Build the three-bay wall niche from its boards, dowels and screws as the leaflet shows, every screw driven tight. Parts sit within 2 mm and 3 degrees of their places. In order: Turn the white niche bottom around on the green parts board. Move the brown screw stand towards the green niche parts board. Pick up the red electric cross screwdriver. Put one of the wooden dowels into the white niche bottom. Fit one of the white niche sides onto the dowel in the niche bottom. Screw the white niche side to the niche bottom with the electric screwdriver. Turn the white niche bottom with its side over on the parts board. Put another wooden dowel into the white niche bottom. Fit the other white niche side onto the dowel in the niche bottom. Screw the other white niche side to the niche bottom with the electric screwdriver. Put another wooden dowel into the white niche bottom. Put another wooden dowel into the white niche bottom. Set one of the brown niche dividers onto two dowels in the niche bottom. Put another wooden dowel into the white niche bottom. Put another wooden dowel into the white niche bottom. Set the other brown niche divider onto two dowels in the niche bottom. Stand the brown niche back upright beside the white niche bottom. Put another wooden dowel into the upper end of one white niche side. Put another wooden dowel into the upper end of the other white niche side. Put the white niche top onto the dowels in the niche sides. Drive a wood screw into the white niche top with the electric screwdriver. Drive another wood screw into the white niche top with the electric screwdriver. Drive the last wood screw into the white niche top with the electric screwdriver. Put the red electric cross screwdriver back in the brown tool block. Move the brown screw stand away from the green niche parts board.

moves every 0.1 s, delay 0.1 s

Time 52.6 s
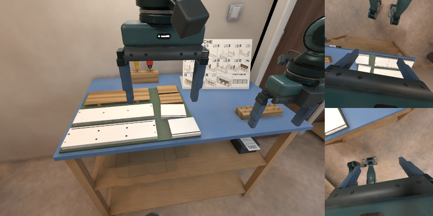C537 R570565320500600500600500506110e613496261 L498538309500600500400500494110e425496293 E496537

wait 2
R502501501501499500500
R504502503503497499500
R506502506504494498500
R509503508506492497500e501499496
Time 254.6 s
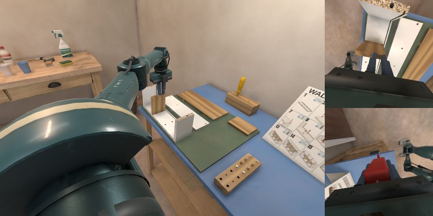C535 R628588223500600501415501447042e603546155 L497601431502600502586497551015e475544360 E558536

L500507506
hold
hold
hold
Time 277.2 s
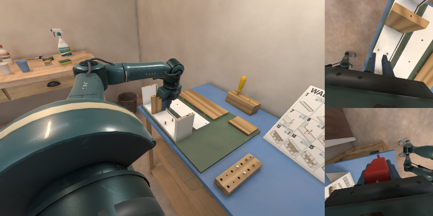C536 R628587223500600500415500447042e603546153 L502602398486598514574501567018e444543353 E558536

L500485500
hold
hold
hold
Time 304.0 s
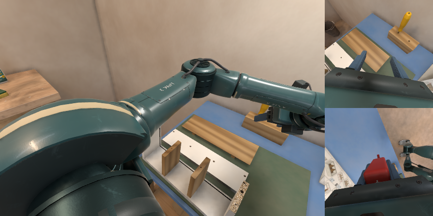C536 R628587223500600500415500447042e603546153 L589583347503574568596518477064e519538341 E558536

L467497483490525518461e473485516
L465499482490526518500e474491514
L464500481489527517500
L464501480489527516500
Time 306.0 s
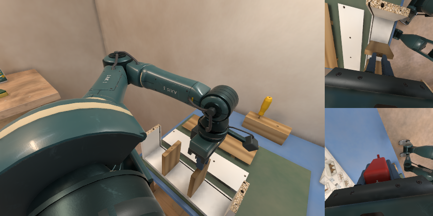C536 R628587223500600500415500447042e603546153 L527595314500600500430500428016e465539357 E558536

hold
L500501500
L500506500
L500511500499500500500
L500515500
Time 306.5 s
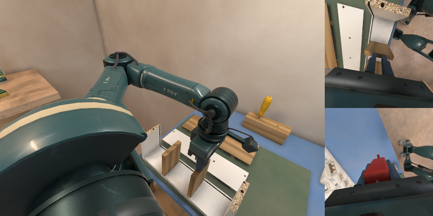C536 R628587223500600500415500447042e603546153 L527597314500600500430500428016e465539357 E558536

L500518500
L500532500
L499543500
L501501502500500500500
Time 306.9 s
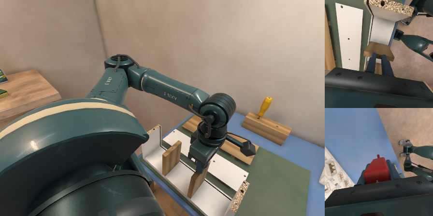C535 R628587223500600501415500447042e604546154 L528600314501600500430501428016e466541358 E558536

L501499502
hold
hold
hold
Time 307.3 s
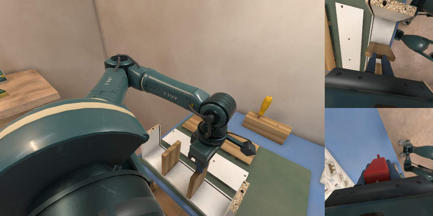C536 R628587223500600500415500447042e603546153 L527600314500600500430500428016e466541357 E558536

L500493500
L499489499
L492492492
L486500486
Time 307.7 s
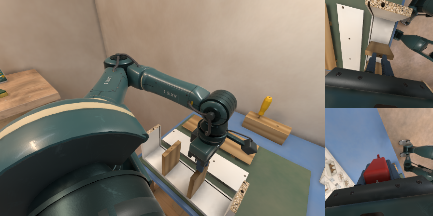C536 R628587223500600500415500447042e603546153 L527597313501600500430501428016e465540357 E558536

L490506490
L496511497499500501500
L499522500
L500531500500500500500
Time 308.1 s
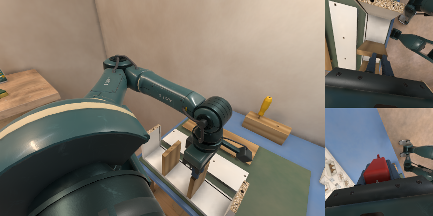C536 R628587223500600500415500447042e603546153 L523600310500600500430500428016e465541357 E558536

L500532500
L502501502
R501499502
L501502501
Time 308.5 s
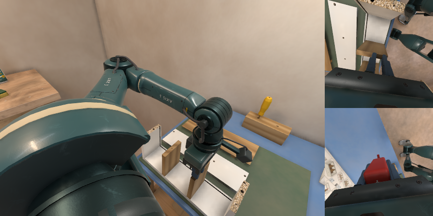C536 R628587223500600500415500447042e603546153 L524600310500600500430500428016e465542357 E558536

hold
hold
L499496500
L501491502
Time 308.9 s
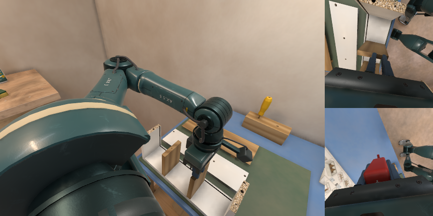C536 R628587223500600500415500447042e603546153 L524600310500600500430500428016e465542357 E558536

L513492513
L522499523
L517506518
L506512507
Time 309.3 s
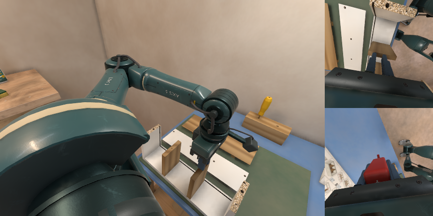C536 R628587223500600500415500447042e603546153 L530598317500600500430500428016e466541357 E558536

L500526500
L499539499
L499543500
R502500503 L502502503500500499500
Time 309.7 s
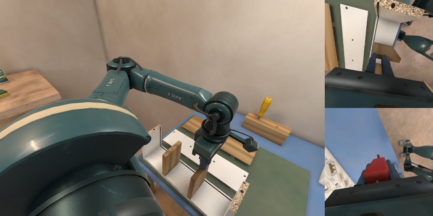C535 R628587223500600501415500447042e604546154 L531601318501600500430500428016e467543358 E558536

hold
hold
hold
hold
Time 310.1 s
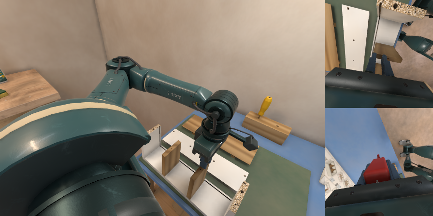C536 R628587223500600500415500447042e603546153 L531600318501600500430501428016e466542358 E558536

L500491499
L500480499
L500473499
L500474500
